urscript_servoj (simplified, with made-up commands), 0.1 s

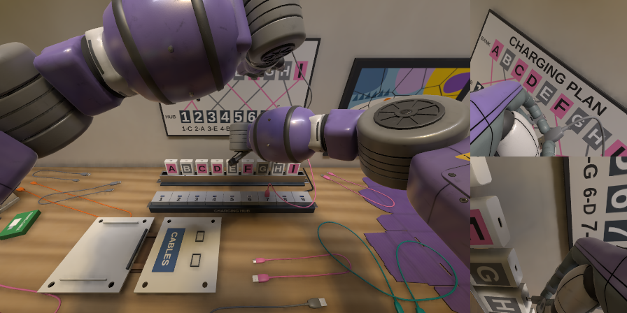R joints 131 9 -117 66 45 -84 52, 706 -156 127, 9 -76 -65, 99 1 12, 0, tips 16 37 124, 16 53 126, 6 45 63, -10 43 56. L joints 138 12 -79 90 37 -85 148, 654 -87 400, 67 -61 -42, -67 -74 0, 3, tips 18 -34 106, 19 -59 107, 7 -45 63, -10 -43 56. Torso joints 341. Base. Head 0 33. Camera 200 0 441, 84 0 -54, 0 -100 0
right: servoj([2.2894, 0.1609, -2.0507, 1.1558, 0.7898, -1.4734, 0.9108])
right: rq_move(255)
right: set_thumb([0.016, 0.037, 0.124])
right: set_index([0.016, 0.053, 0.126])
right: set_middle([0.006, 0.045, 0.063])
right: set_ring([-0.010, 0.043, 0.056])
left: servoj([2.4028, 0.2078, -1.3762, 1.5737, 0.6494, -1.4773, 2.5801])
left: rq_move(246)
left: set_thumb([0.018, -0.034, 0.106])
left: set_index([0.019, -0.059, 0.107])
left: set_middle([0.007, -0.045, 0.063])
left: set_ring([-0.010, -0.043, 0.056])
set_torso([0.341])
set_base([0.000, 0.000, 0.0000])
set_head([-0.0012, 0.5714])

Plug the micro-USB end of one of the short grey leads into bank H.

right: servoj([2.2839, 0.1600, -2.0520, 1.1540, 0.7862, -1.4719, 0.9141])
right: set_thumb([0.017, 0.050, 0.120])
right: set_index([0.018, 0.041, 0.122])
left: rq_move(255)
left: set_thumb([0.018, -0.041, 0.103])
left: set_index([0.020, -0.051, 0.102])
set_base([0.000, 0.000, -0.0001])
